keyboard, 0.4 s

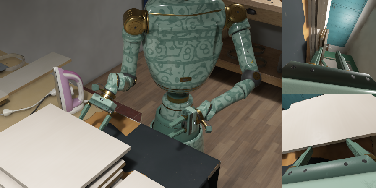R -224 1007 1289, -51 60 -62, -78 -1 62, 110. L 118 994 1220, -77 0 -64, -1 -100 2, 44. Camera 1146, -1 56 83, 100 1 0

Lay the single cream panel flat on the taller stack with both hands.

R> a13 r1 s15 i2 l1
